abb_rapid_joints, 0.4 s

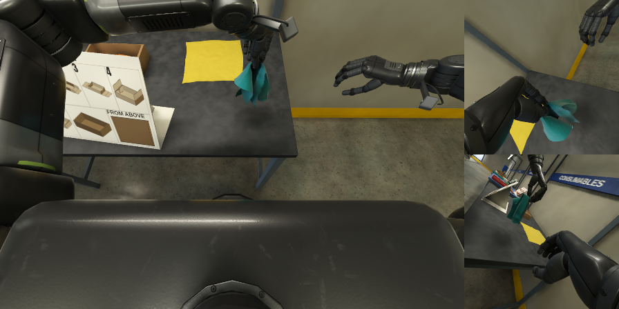R joints 100 76 -122 83 -6 51 78, 471 -358 158, 24 44 -86, 41 76 50, 29, tips 15 25 124, 21 69 125, 4 69 125, -13 70 121, -28 72 109. L joints 98 17 -90 100 63 -66 55, 484 -74 240, 7 -2 -100, -83 56 -7, 0, tips 15 -37 125, 21 -50 126, 3 -51 126, -13 -47 122, -28 -49 109. Torso joints 326. Base. Head 0 66. Camera 60 -3 573, 39 0 -92, 0 -100 0
T_ROB_R: MoveAbsJ [100.0,75.8,-121.8,83.2,-6.5,51.0,78.3], vmax, fine, tool0;
T_ROB_R: g_MoveTo 29.3;
T_ROB_R: Set_thumb [14.9,24.6,124.4];
T_ROB_R: Set_index [21.2,68.8,125.1];
T_ROB_R: Set_middle [3.7,68.9,125.3];
T_ROB_R: Set_ring [-12.8,69.9,121.4];
T_ROB_R: Set_little [-27.7,72.0,109.5];
T_ROB_L: MoveAbsJ [97.5,17.1,-90.0,99.9,62.6,-65.8,55.5], vmax, fine, tool0;
T_ROB_L: g_MoveTo 0.0;
T_ROB_L: Set_thumb [15.0,-37.4,124.6];
T_ROB_L: Set_index [21.1,-50.5,125.7];
T_ROB_L: Set_middle [3.4,-51.1,125.6];
T_ROB_L: Set_ring [-13.0,-46.9,121.7];
T_ROB_L: Set_little [-28.0,-48.7,109.4];
Set_torso [325.9];
Set_base [0.0,0.0,0.0];
Set_head [0.0,66.0];

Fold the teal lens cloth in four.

T_ROB_R: MoveAbsJ [99.9,75.8,-121.8,83.2,-6.4,51.0,78.2], vmax, fine, tool0;
T_ROB_R: Set_thumb [15.0,24.5,124.4];
T_ROB_R: Set_little [-27.7,72.3,109.4];
T_ROB_L: MoveAbsJ [100.0,14.8,-89.7,100.1,56.9,-76.8,72.6], vmax, fine, tool0;
T_ROB_L: Set_thumb [21.1,-79.9,100.0];
T_ROB_L: Set_index [18.0,-25.3,113.3];
T_ROB_L: Set_middle [5.1,-38.9,119.1];
T_ROB_L: Set_ring [-13.0,-47.6,121.6];
T_ROB_L: Set_little [-27.9,-49.5,109.4];
Set_base [0.0,-0.2,0.0];
